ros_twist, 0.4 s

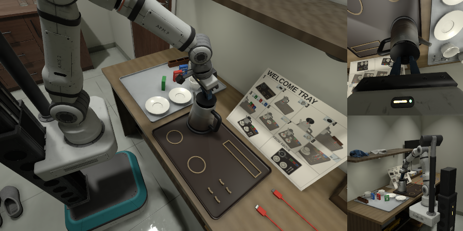R 564 -125 204, 34 0 -94, -3 100 -1, 22. Base. Camera 200 -547 682, 30 58 -76, 91 -40 6

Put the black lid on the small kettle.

twist: {linear: {x: 0.000, y: 0.000, z: -0.023}, angular: {x: -0.01, y: -0.02, z: 0.00}}
gripper: {position: 0.007}
cmd_vel: {linear: {x: 0.000, y: 0.000}, angular: {z: 0.000}}
